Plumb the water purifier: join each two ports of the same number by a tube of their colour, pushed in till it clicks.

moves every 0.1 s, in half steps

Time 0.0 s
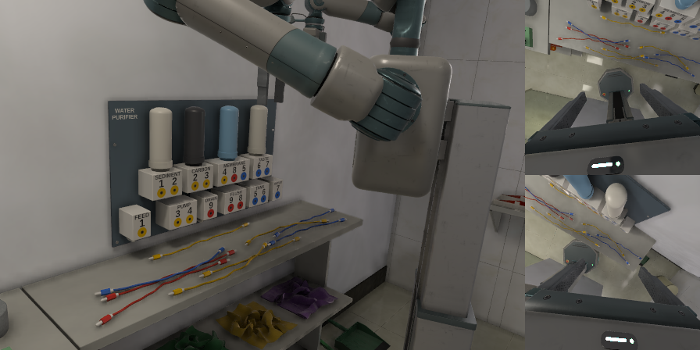C514 R542509634500600500532500595128e626455639 L506523522500600500533500594128e460469453

R502498497 L502498497
B500500495
B499500483
B497500466
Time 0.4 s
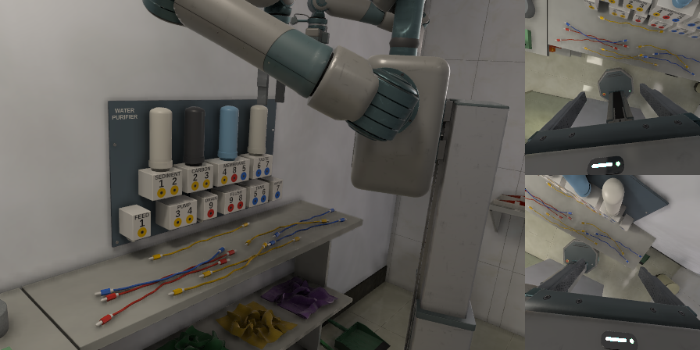C514 R547509635500600500535500593128e629455638 L507523525500600500536500593128e459469456

B496499451
B495499441
B495499434
B494499432
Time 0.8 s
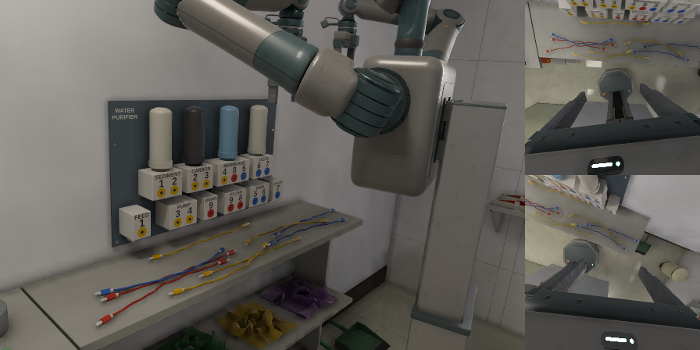C514 R576509641500600500552500585128e656455629 L518523540500600500552500585128e457469478

B495499434
B495499442
B496500453
B498500468
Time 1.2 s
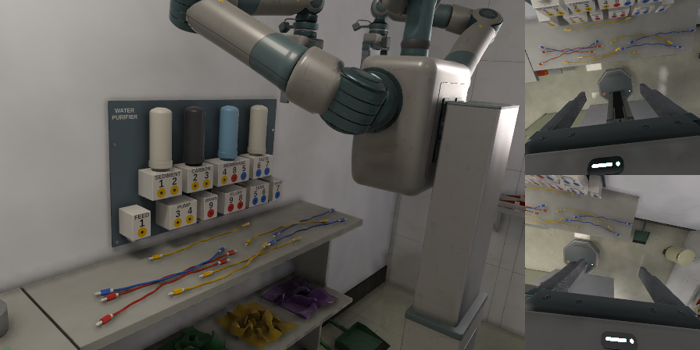C514 R602509641500600500565500576128e680455616 L528523550500600500565500576128e458469501

L498500496 B499500485
hold
hold
hold
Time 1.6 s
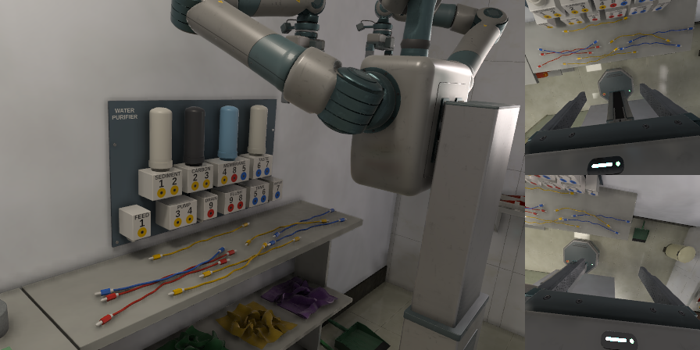C514 R604509641500600500566500575128e684455613 L528523551500600500566500575128e458469505

hold
hold
R502500497 L502500497
R501508496e496508502 L500508497e499514502
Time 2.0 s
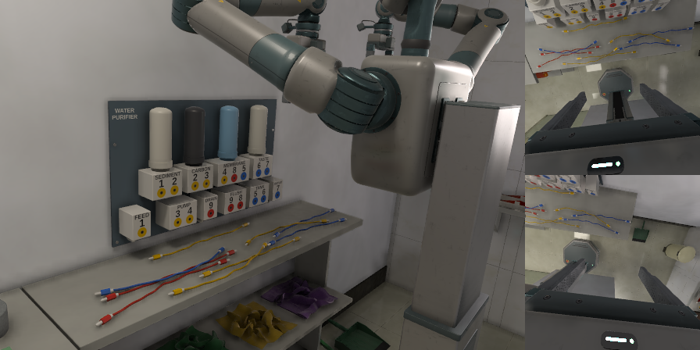C514 R604509641500600500566500575128e684455613 L529523551500600500566500575128e459469505

R498520496e496522502 L498522496e499526502
R498536496e496538502 L498538496e500542500
R500548497e498550503 L499550494e499552502
R501560496e499556504 L501562496e498560503
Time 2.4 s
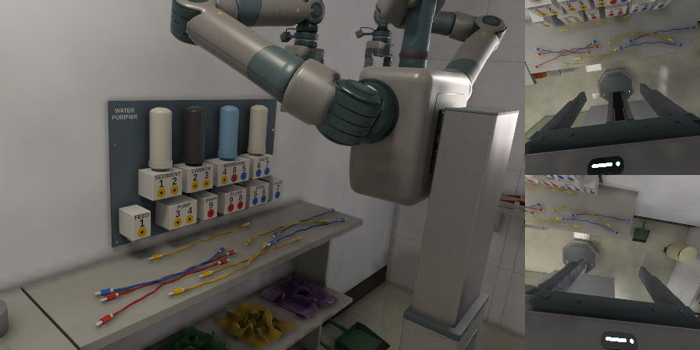C514 R604515641500600500566500575128e684461614 L528529551500600500566500575128e458475505

R501560496e499556504 L502562497e498560503
R501556496e498554503 L502556497e498558503
R501550496e498552503 L501550496e499554502
R501548496e498550503 L499548494e499552502
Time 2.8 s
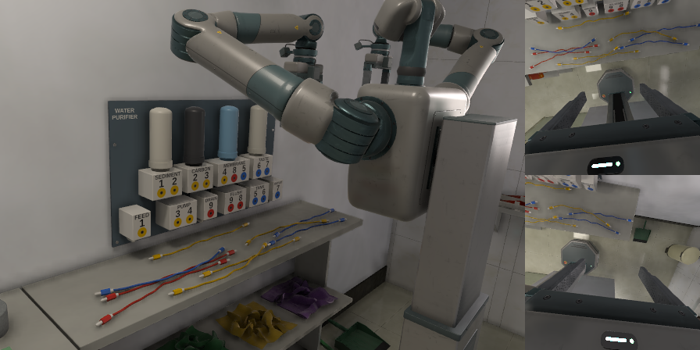C514 R604527641500600500566500575128e684471614 L528541551500600500566500575128e458485505

R501544496e496548502 L498546496e500550500
R501546496e496548502 L500548497e499552502
R501546496e496548502 L500548497e500552503
R501546496e496548502 L501546496e500552503
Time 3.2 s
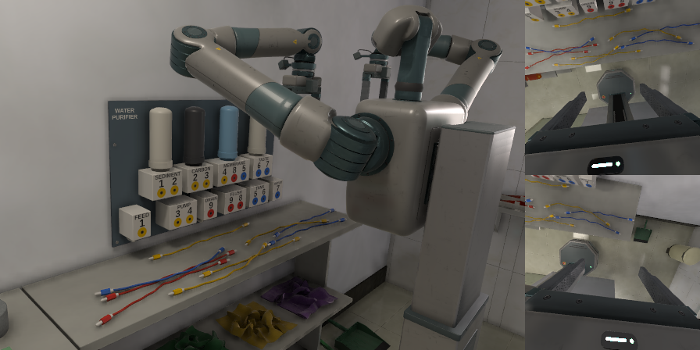C514 R604536641500600500566500575128e684479614 L528550551500600500566500575128e458494505

R500546497e496548502 L501546496e502550501
R501548496e496550502 L501548496e502552501
R501546496e496550502 L500548497e502552501
R501540496e496546499 L500542497e502550501
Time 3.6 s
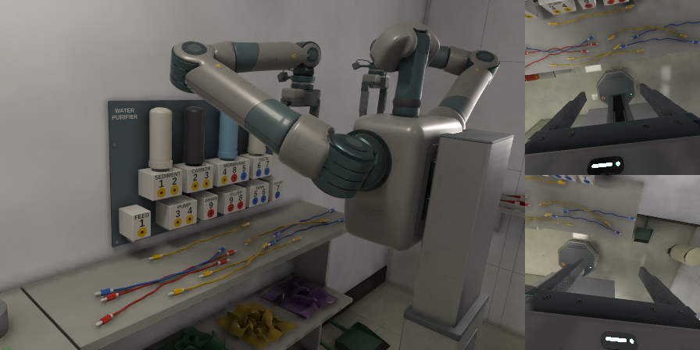C514 R604545641500600500566500575128e684489614 L528559551500600500566500575128e458503505

R500528497e494536498 L500530497e503538500
R500514497
hold
hold
hold
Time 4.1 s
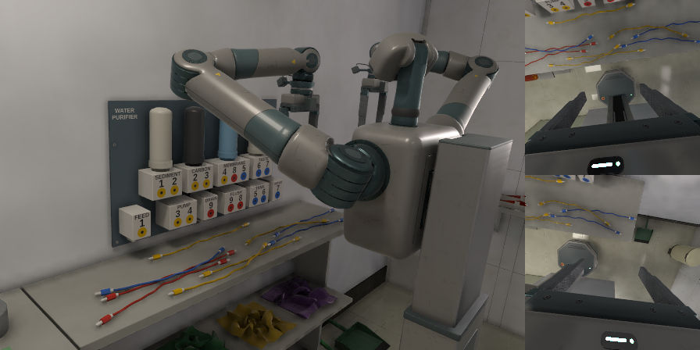C514 R604547641500600500566500575128e684493613 L528561551500600500566500575128e459507505

hold
R500500497500500500460 L485504494503500502460
R501498496500500500460 L467506488505500506460
R501498496500500500460 L437512481508500509460
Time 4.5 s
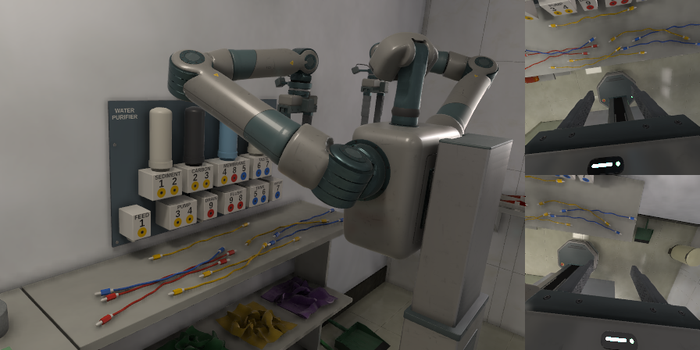C514 R604548641500600500566500575088e684493613 L526562551499600501566500575088e457508503

R499498494500500500460 L415516474511500513460
R499498494500500500460 L394520472515500516460
R500498497500500500472 L386522469516500519473e451532407
L388522470516500519500e455534405
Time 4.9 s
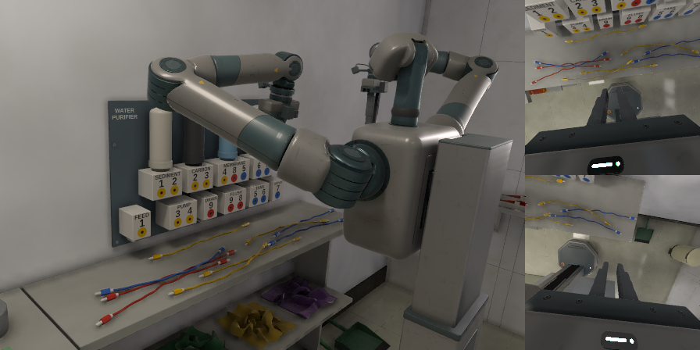C514 R604548641500600499566500575021e684493613 L506566546489599510566500575021e449513490

L394520472514500518500e460536409
L411516477514500515500e468536422
L428512480511500513500e476528435
L449508485507500510500
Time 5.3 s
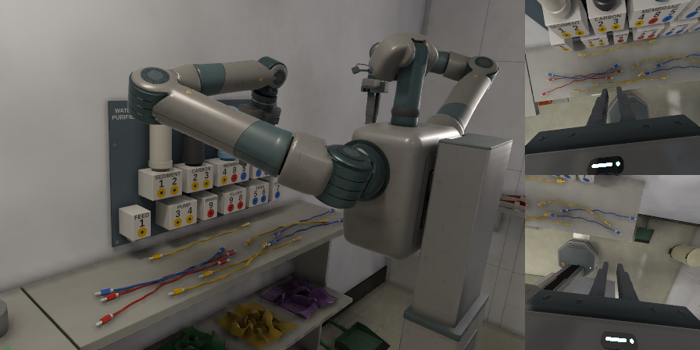C514 R604548641500600499566501575021e684493614 L491569542480596518566500575021e443519475

L464506488
L480502493502500504500
hold
R501498496
hold
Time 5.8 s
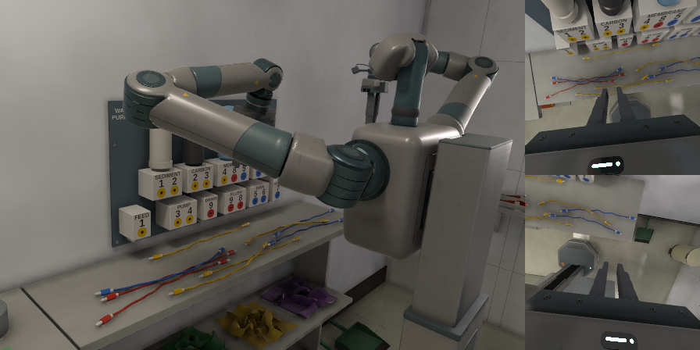C514 R604548641500600499566500575021e684493614 L487570541478596519567500575021e442520471

hold
hold
L501500496
R500496493 L502498494
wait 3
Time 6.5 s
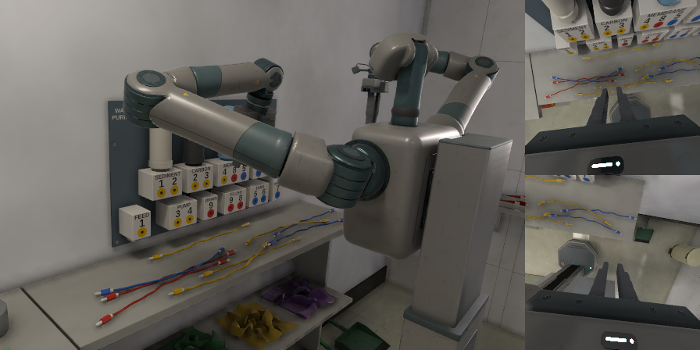C514 R604547640500600499566500575021e684493613 L487569541478596519567500575021e442520470

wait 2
R500498497502500501500
R497500500503498502500
R495504504504496505500
R491508508504496508500e506508502
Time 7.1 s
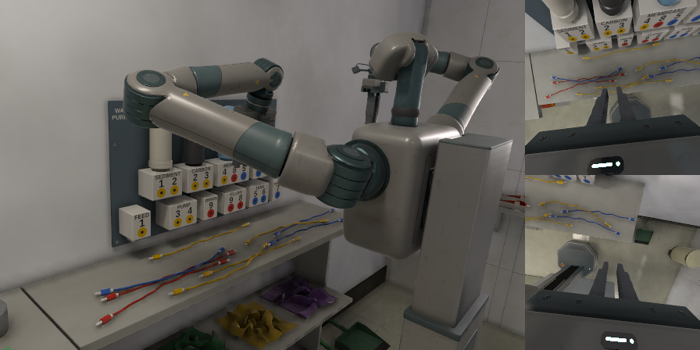C514 R604548641499600500566500576021e684494614 L487569541478596519567500575021e442520470

R488510513505494511500e507510500
R484512515507492515500e511512498
R480514517507490518500e516520502
R476516522510488520500e519526504
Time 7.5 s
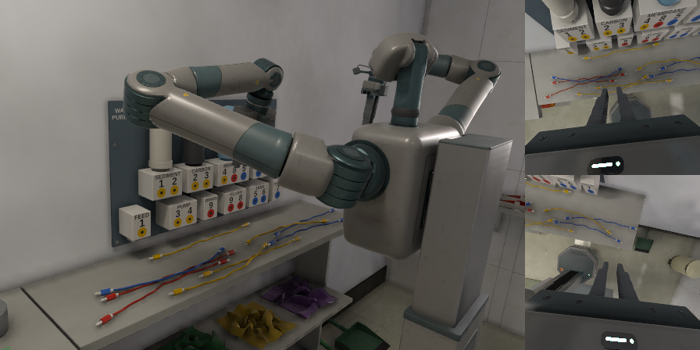C514 R601550643492600503562503578021e687497613 L487570541478596519567500575021e442520470

R473516527513486522500e518530506
R468516531514482525500e521534505
R462516532517480527500e522538507
R456516532519478529500e521542508
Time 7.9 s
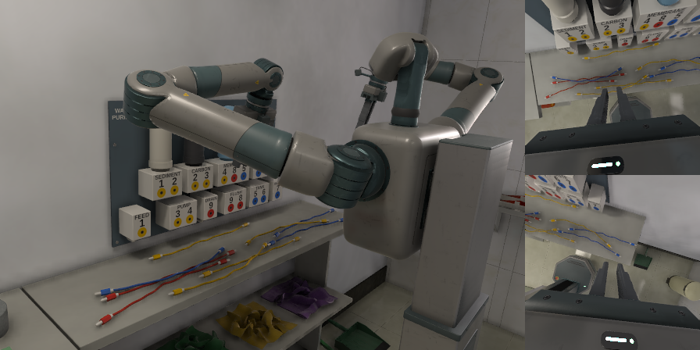C514 R595554650475596509552505585021e691503614 L487569541478596519567500575021e442520470

R451512533522478531500e523546509
R446508533525476533500e520550510
R440504531527474535500e521554513
R433500528531470535500e518558516
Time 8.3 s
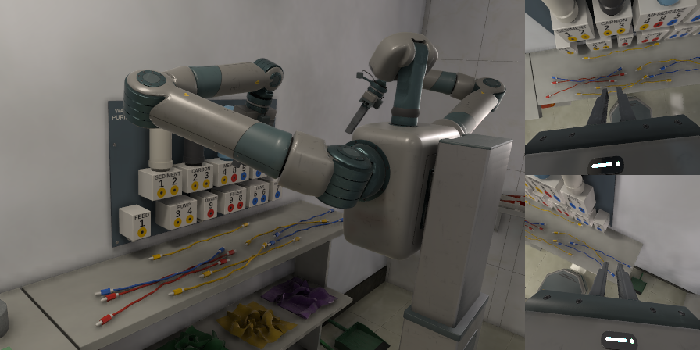C514 R586556656455588517538502592021e695511616 L487569541478596519567500575021e442520470

R426492523534468538500e514562518
R421486516538466540500e511564518
R417476511541466542500e507568520
R413468501544464542500e504570525
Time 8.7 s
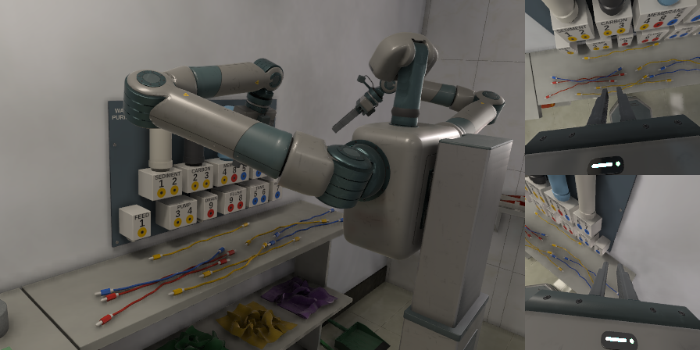C514 R574555660435572522522490597021e698523619 L487570541478596519567500575021e442520470

R409456488547462544500
R407446474550462547500
R408436460553462549500e488570531
R410424444557462551500e480570535
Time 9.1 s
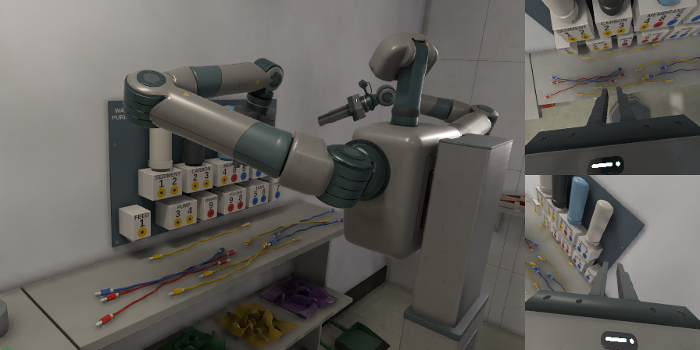C514 R555546657411541520504462593021e697535624 L487570541478596519567500575021e442520470

R419416435561464552500e473568537
R437410451564472547500e470556535
R454410471569482541500e472546531
R467410481574488537500e469538529
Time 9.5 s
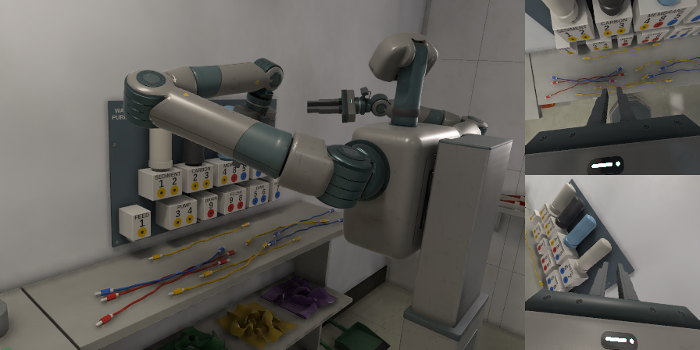C514 R543531649401507512504430572021e692545629 L487569541478596519567500575021e442520470

R472412474577490537500
R475416459577490537500
R480422443580488536500e459536532
R483428428580486536500e459528529 Le500500500
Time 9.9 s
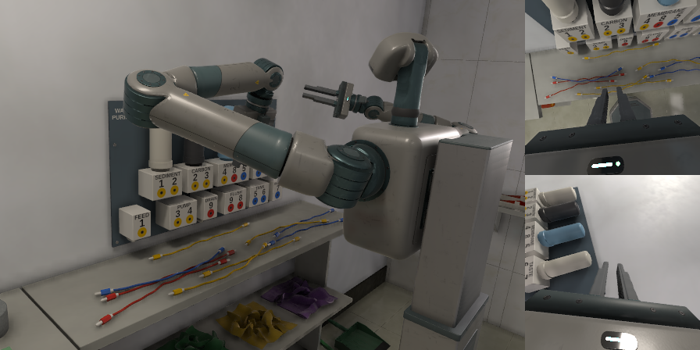C514 R538517643402481502519407533021e686551634 L487569541478596519567500575021e442520470

R486438415581486535500
R487450396586484536500
R490462381588482535500
R495476375587480534500
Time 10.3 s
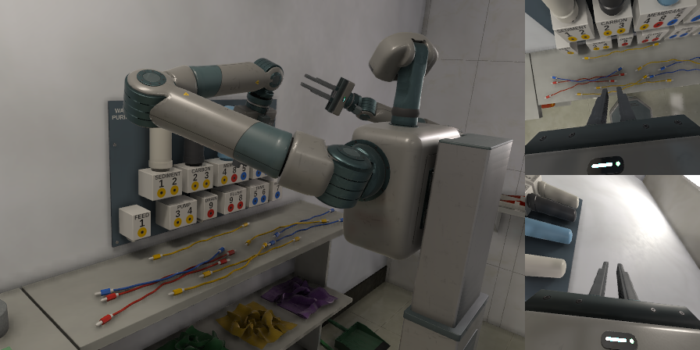C514 R536508629408466482536407493021e679555639 L487569541478596519567500575021e442520470

R497490369587478534500
R499508366587476534500
R503526368588476532500e443500530
R506540370588476532500e443490527
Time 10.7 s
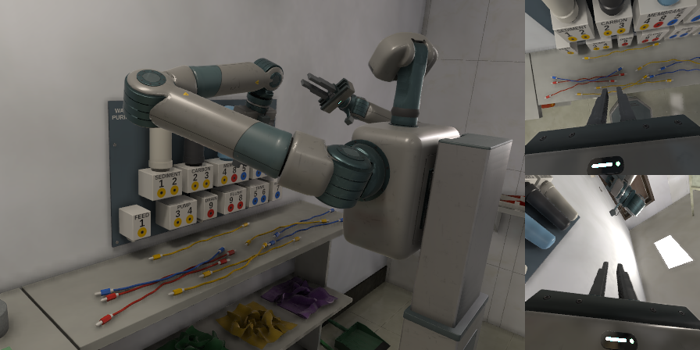C514 R536508604422466448560436451021e669557645 L487569541478596519567500575021e442520470

R516554360590468533500
R527570349594460534500 L501498496
R534588352597456534500e419480530
R537604368598454535500e420472528
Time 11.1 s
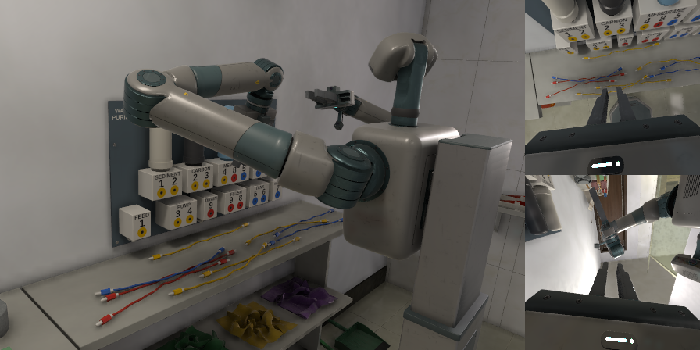C514 R540520579441490420581484443021e657555649 L487569541478596519567501575021e442520470

R538616394598454532500e423464523
R538624421595454530500e424458519
R534626450593456526500e425454514
R527622477589456523500e427448511
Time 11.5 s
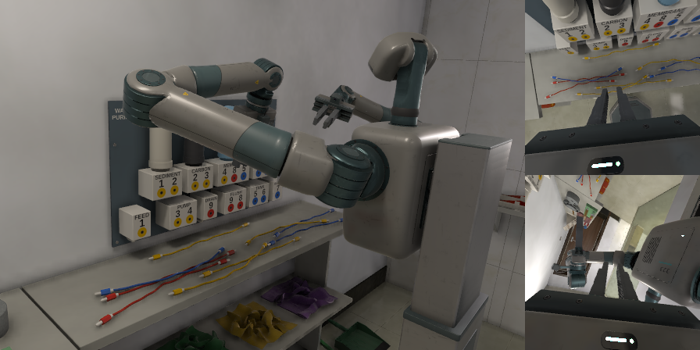C514 R546541564464531412592528472021e645548653 L487569541478596519567500575021e442520470

R520616500586458521500e434448509
R513606519585460520500e436448505
R507592538581464518500e442448502
R502580551578466515500e444448499
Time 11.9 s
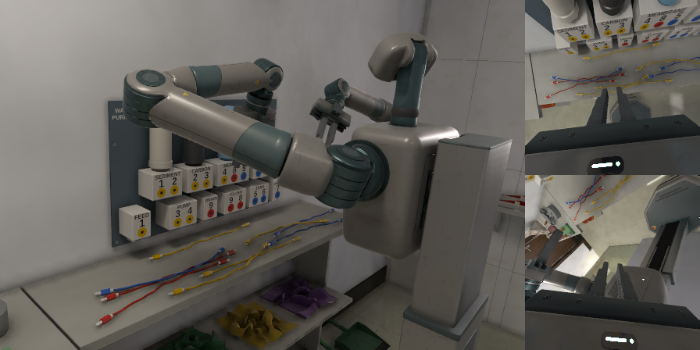C514 R549559565476564427590543509021e634539654 L487569541478596519567500575021e442520470

R498564563573470512500e449446495
R494550570570472509500e450448493
R490536572567476510500e457448491
R488526573564478507500e460452490
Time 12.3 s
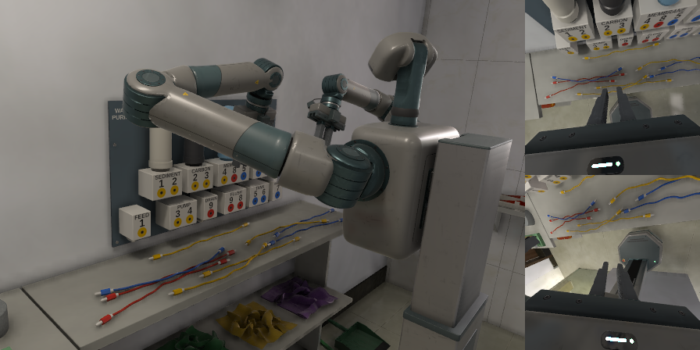C514 R548570577481589458581538544021e626530653 L487569541478596519567500575021e442520470

R488514571558480505500e464452488
R488504568554482505500
R487496562549486504500
R489490556542488504500
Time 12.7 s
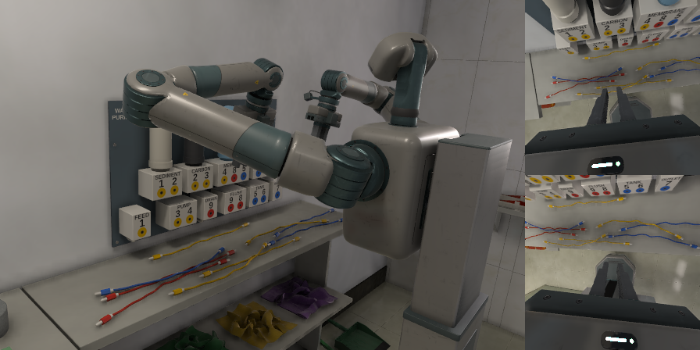C514 R545573589481597489573522565021e621522651 L487569541478596519567500575021e442520470

R488486551538490503500e478468489
R489484542533492502500e483470490
R491486536529494501500e484474491
R494486528523494502500
